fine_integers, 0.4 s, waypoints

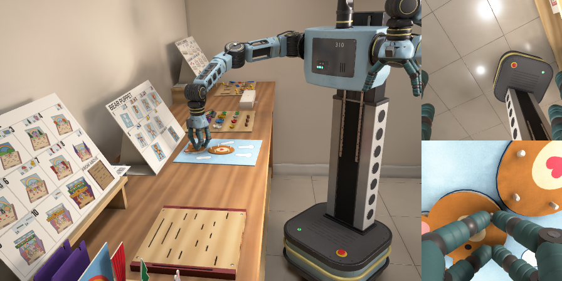R 600 -264 810, 0 0 -100, -3 100 0, 0, tips 19 -8 131, 19 8 131, -19 5 130, -19 -6 130. L 343 356 1086, 0 0 -100, 24 -97 0, 112, tips 19 66 131, 19 -66 131, -19 -66 131, -19 66 131. Base. Camera 1324 834 1343, -54 -76 -37, -80 60 -7
60009,-26366,81046,474,-31367,-19,21,1857,-831,13096,1857,810,13113,-1857,548,13039,-1857,-644,13012,34256,35589,108572,31161,3874,57,11170,1855,6610,13105,1857,-6606,13105,-1857,-6606,13105,-1857,6611,13103,0,0,0

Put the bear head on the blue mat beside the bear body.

60034,-26365,80395,666,-31430,-40,0,1857,-184,12837,1857,-241,12633,-1857,-223,12670,-1857,169,12640,34242,35500,108601,31203,3723,87,11170,1855,6610,13104,1857,-6606,13105,-1857,-6606,13105,-1857,6614,13101,74,68,1
